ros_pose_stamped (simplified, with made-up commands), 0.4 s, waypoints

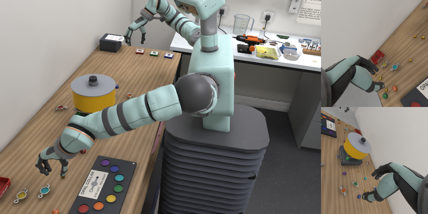R 392 -174 283, 0 0 -100, 83 56 0, 49, tips 13 8 105, 20 70 106, 5 71 105. L 451 533 163, 0 0 -100, -100 0 0, 31, tips 12 -18 105, 20 -61 106, 5 -61 106. Base. Camera 99 1081 822, 10 -82 -57, -98 -17 7
right_pose: {position: {x: 0.3920, y: -0.1739, z: 0.2835}, orientation: {x: 0.467, y: 0.884, z: 0.000, w: 0.001}}
right_gripper: {position: 0.0495}
right_thumb: {thumb_x: 0.0131, thumb_y: 0.0085, thumb_z: 0.1046}
right_index: {index_x: 0.0198, index_y: 0.0703, index_z: 0.1056}
right_middle: {middle_x: 0.0048, middle_y: 0.0707, middle_z: 0.1053}
left_pose: {position: {x: 0.4510, y: 0.5333, z: 0.1631}, orientation: {x: -0.705, y: 0.709, z: 0.001, w: 0.001}}
left_gripper: {position: 0.0308}
left_thumb: {thumb_x: 0.0122, thumb_y: -0.0177, thumb_z: 0.1047}
left_index: {index_x: 0.0200, index_y: -0.0606, index_z: 0.1057}
left_middle: {middle_x: 0.0051, middle_y: -0.0614, middle_z: 0.1056}
base: {forward: 0.0000, left: 0.0000, turn_left: 0.000}

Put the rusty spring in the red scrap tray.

finished: true
